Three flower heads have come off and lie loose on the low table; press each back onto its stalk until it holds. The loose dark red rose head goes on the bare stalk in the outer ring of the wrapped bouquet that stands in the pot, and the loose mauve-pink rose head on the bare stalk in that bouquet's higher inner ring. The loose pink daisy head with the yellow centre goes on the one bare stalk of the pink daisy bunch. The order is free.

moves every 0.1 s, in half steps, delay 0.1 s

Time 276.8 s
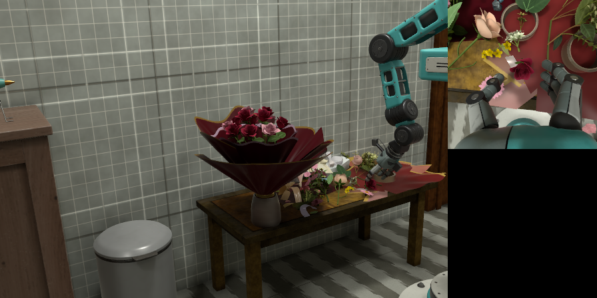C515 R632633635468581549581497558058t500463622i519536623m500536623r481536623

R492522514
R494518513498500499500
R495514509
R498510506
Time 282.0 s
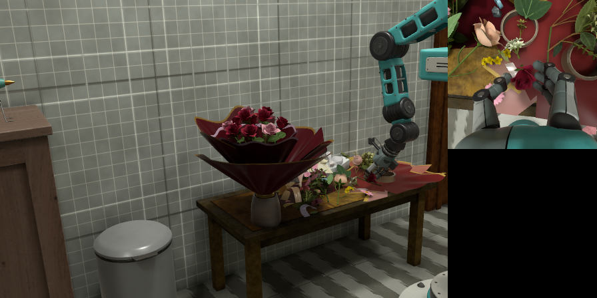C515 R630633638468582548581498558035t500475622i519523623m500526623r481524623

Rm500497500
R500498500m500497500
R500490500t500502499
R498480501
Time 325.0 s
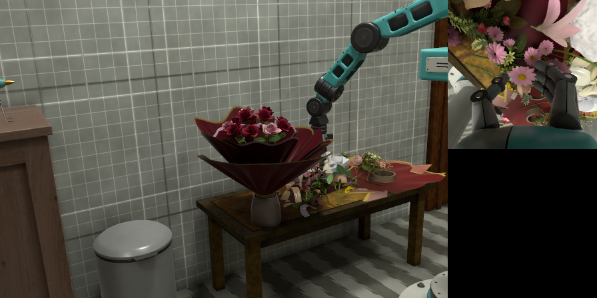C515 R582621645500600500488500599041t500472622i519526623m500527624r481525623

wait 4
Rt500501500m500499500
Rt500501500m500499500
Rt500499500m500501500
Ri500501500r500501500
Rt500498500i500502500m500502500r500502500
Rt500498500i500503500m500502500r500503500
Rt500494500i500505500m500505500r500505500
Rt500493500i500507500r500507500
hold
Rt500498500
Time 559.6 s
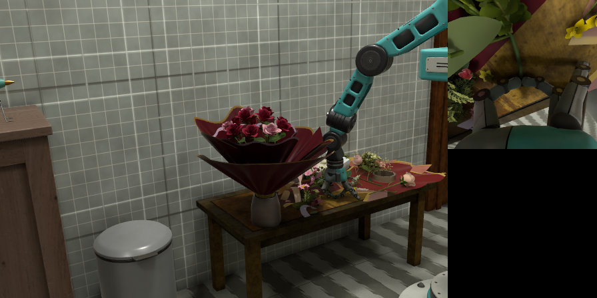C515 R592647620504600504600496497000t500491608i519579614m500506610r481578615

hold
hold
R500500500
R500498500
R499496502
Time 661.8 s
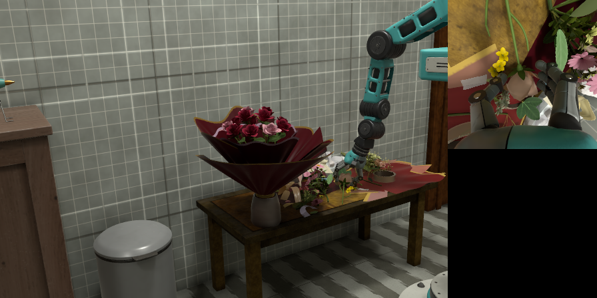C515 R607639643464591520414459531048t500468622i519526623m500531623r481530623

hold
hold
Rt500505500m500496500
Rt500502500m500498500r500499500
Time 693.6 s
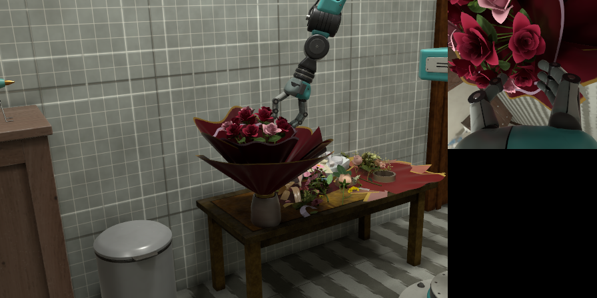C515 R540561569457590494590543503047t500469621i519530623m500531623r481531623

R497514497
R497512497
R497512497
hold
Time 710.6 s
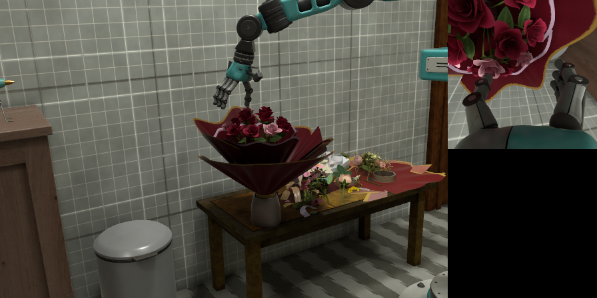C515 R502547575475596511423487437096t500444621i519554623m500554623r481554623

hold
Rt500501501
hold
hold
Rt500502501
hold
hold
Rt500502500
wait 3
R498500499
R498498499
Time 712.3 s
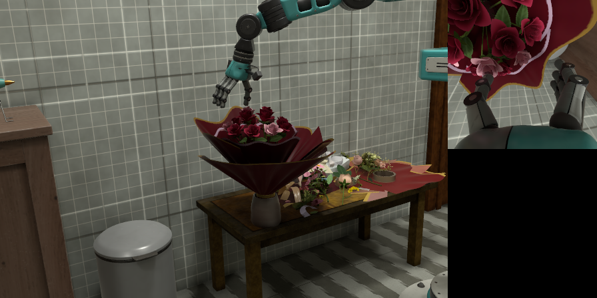C515 R501546574474596510423486437094t500445622i519554623m500554623r481554623

R497504497
R498504499
R500504500
R500506500
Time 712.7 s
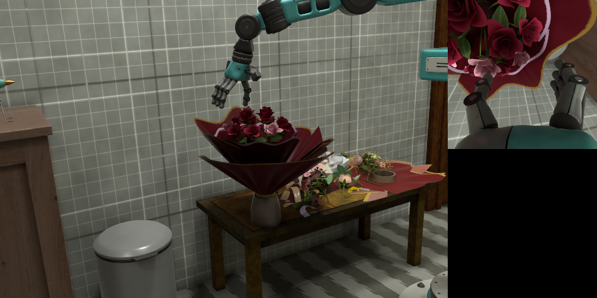C515 R501546574474596510424486437095t500444622i519554623m500554623r481554623

hold
R500508500
hold
hold
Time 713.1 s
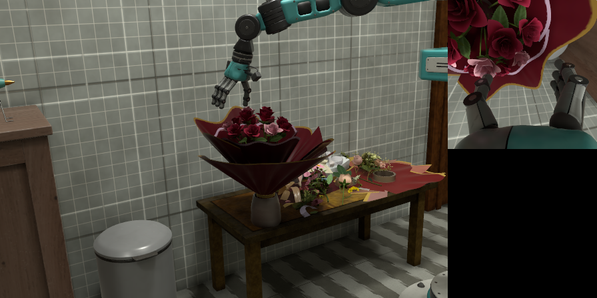C515 R501546574474596511424487437095t500444622i519554623m500554623r481554623

Rt500501500
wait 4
R500510500
R500512500
R498514499
R498516499t500501501
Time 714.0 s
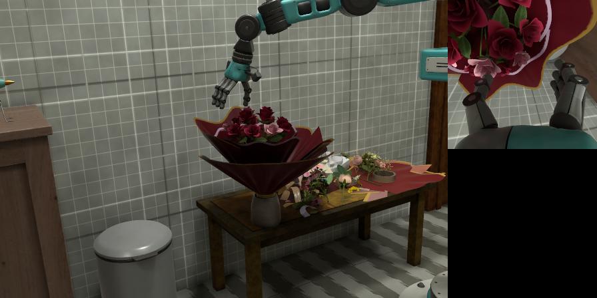C515 R501546574475596511424487437095t500444621i519554623m500554623r481554623

R501516498
R500518500
Rt500502501
hold
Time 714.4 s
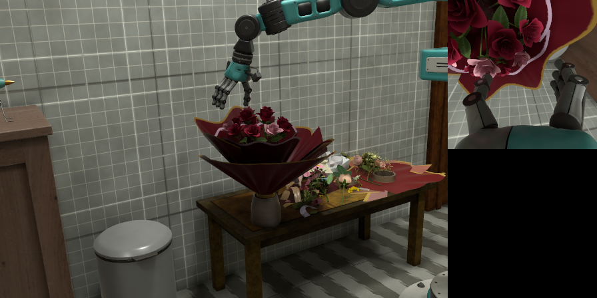C515 R501546574475596511424488437096t500443621i519554623m500554623r481554623

Rt500502501
hold
Rt500502501
hold
hold
Rt500503501
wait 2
R498514499
R498512499
R498508499
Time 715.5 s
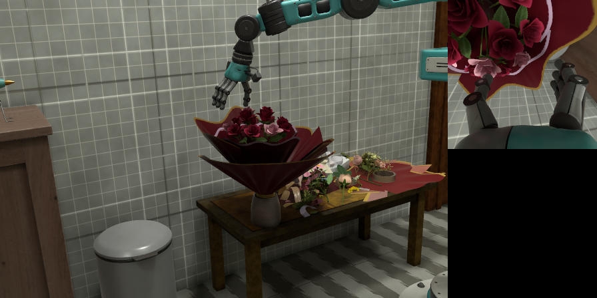C515 R501547574475596512424488437095t500444622i519554623m500554623r481554623

R498502499
R498498499t500502501
R498494499
R499488498499496502500
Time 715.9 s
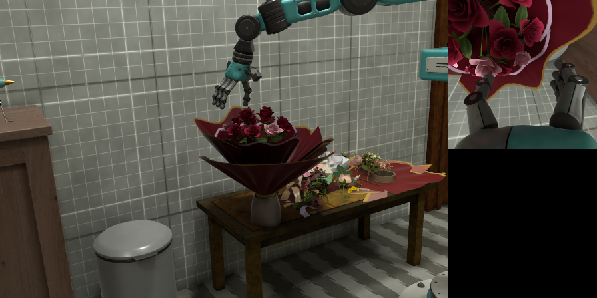C515 R501546574475596511424487437093t500446622i519554623m500554623r481554623

R498484491502488501500t500499500
R503488482502482499500t500498499
R505492474502480499500
R505492470504478501500
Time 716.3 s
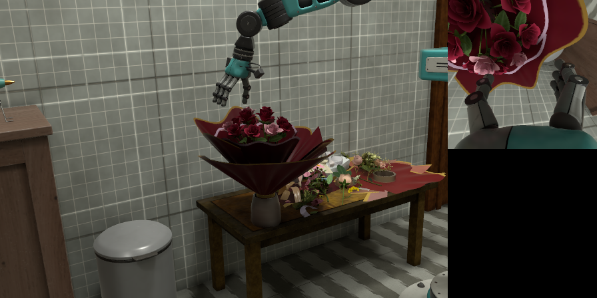C515 R501544571474596509430488429094t500445622i519554623m500554623r481554623

R504494466504476501500
R507498462504474499500
R507502460505474497500
R505504462502478499500
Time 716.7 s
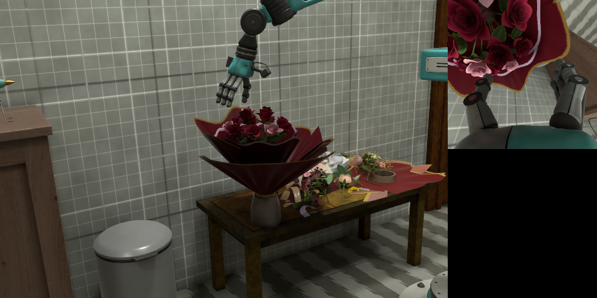C515 R503543563472596507445491417095t500444622i519554623m500554623r481554623

R506510466502480499500
R504510472502484499500
R502508478502488501500
R501506488
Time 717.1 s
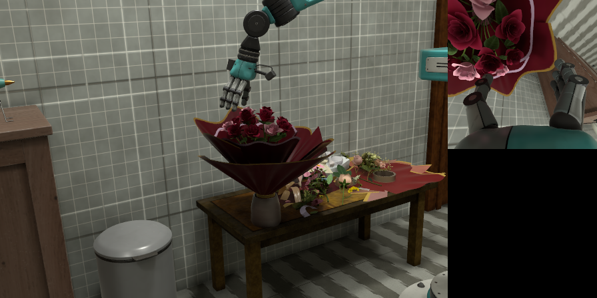C515 R504545556472596506457493410095t500444622i519554623m500554623r481554623

hold
R500500500
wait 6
R500504500
R502506501
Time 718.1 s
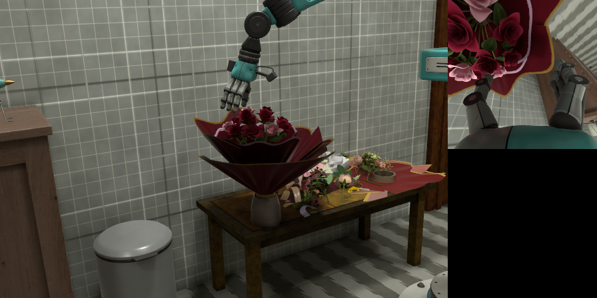C515 R504545555472596505458493409095t500444622i519554623m500554623r481554623

R502506501
R502506501
R502508501
R500506500
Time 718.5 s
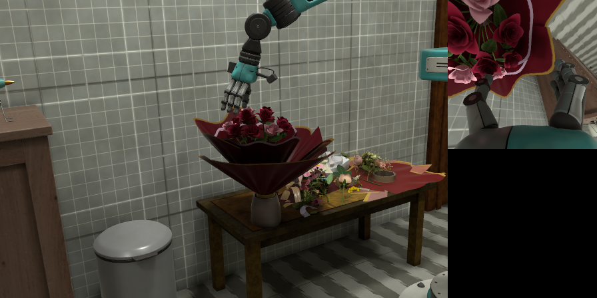C515 R504546555472596505458493409095t500444622i519554623m500554623r481554623

R500504500
R500504500
R500504500
R500506500
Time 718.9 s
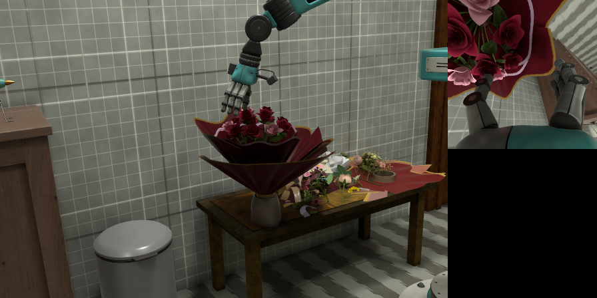C515 R504547555472596505458493409095t500444622i519554623m500554623r481554623

hold
hold
hold
hold
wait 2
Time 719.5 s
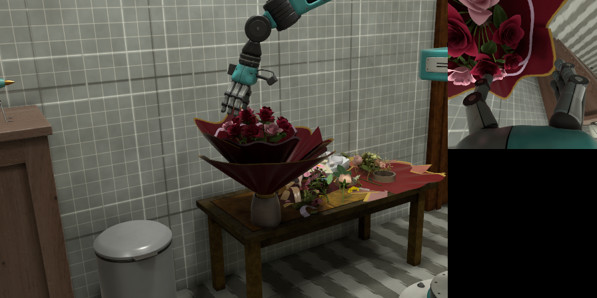C515 R504547555472596506458494409095t500444621i519554623m500554623r481554623

hold
R502506501t500501501
R502508501
R499510502
R499512502
R502514501498500499500
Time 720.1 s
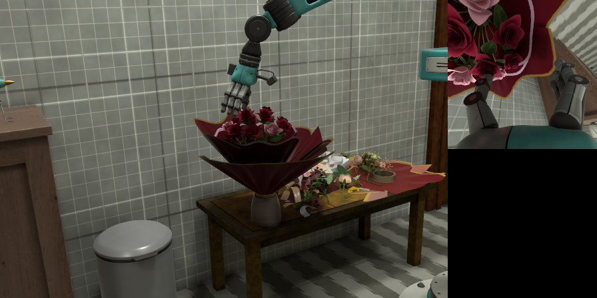C515 R504547555472596506459494409096t500444622i519554623m500554623r481554623

R502516501
R501518502
Rt500502501
R504518501
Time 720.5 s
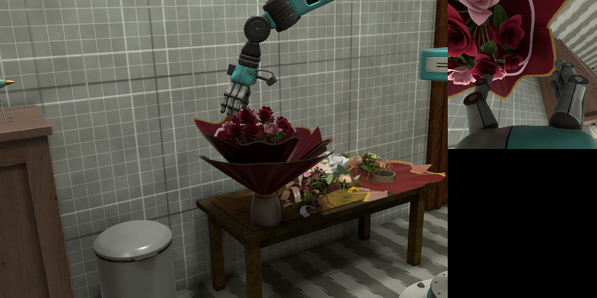C515 R504548555472596507459495409096t500443622i519554623m500554623r481554623

Rt500503501
hold
hold
hold
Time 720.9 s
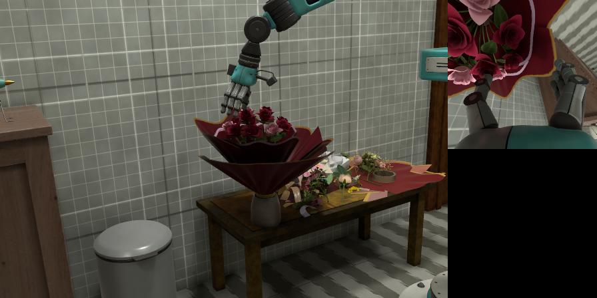C515 R504548555472596508459495409096t500443622i519554623m500554623r481554623

hold
hold
Rt500503501
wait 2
R502512501t500503500
R502508501
R502504501
R502498501
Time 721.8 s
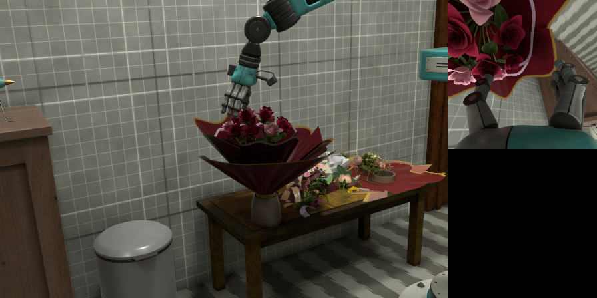C515 R504548555472596507459495409094t500445622i519554623m500554623r481554623

R501492498
R498486499
R500480500t500499500
R501484498t500498500
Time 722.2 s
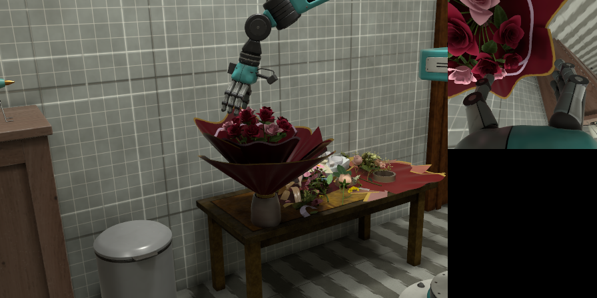C515 R504546555472596506459494409093t500446622i519554623m500554623r481554623

R501492498
R500498500
hold
hold
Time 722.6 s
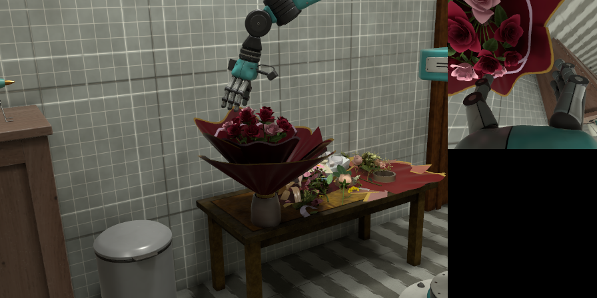C515 R504544555472596506458493409094t500445622i519554623m500554623r481554623

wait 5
R507482498t500497500i500503500m500503500r500503500
R516464494t500494500i500506500m500506500r500507500
R526456491t500494501i500508500m500507500r500508500
R536452490t500494500m500506500
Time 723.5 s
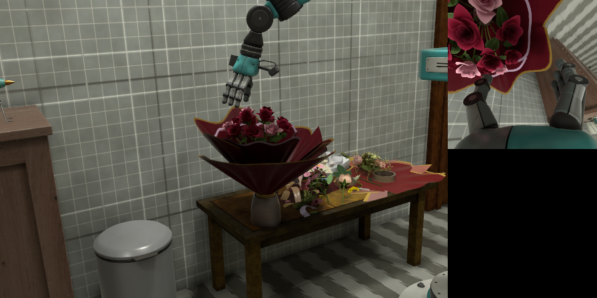C515 R506540554472596506459493409100t500442622i519557623m500557623r481557623

R548448485t500496500
R556450479
R567450476
R574454476
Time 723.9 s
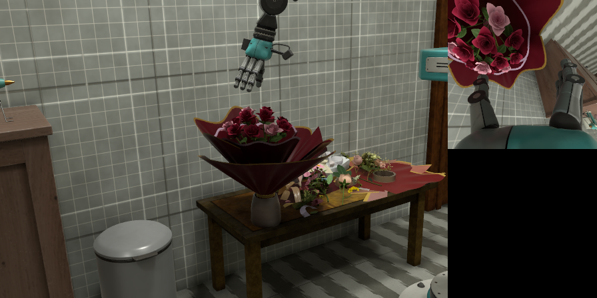C515 R516529551472596506459493409106t500436622i519563623m500563623r481563623

R576458474
R576466474
R576472474
R569480476
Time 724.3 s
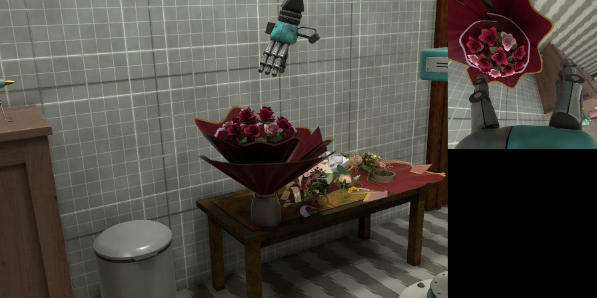C515 R533520546472596506459493409106t500436622i519563623m500563623r481562623

R560486480
R548492485
R530496490
hold
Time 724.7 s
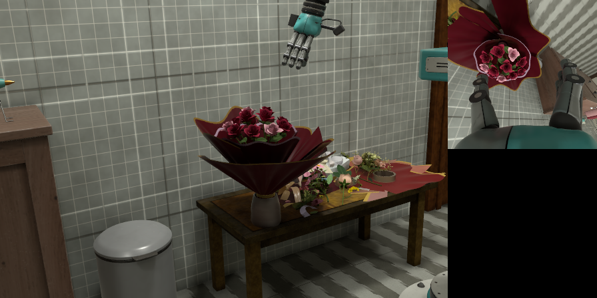C515 R547517541472596506459493409106t500436622i519563623m500563623r481562623

hold
hold
hold
hold
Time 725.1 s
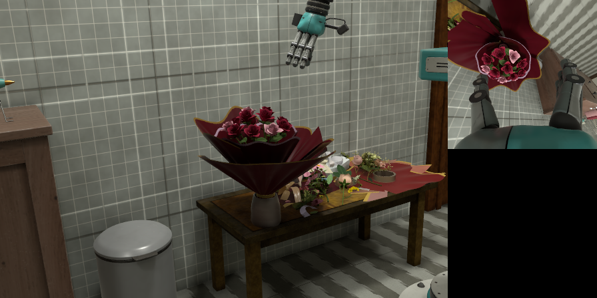C515 R548517541472596506459493409106t500436622i519563623m500563623r481562623

hold
hold
hold
hold
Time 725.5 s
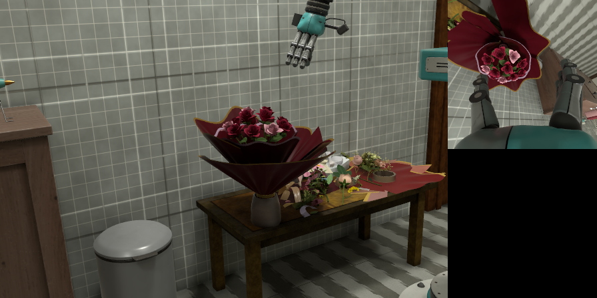C515 R548517541472596506459493409106t500436622i519563623m500563623r481562623

done
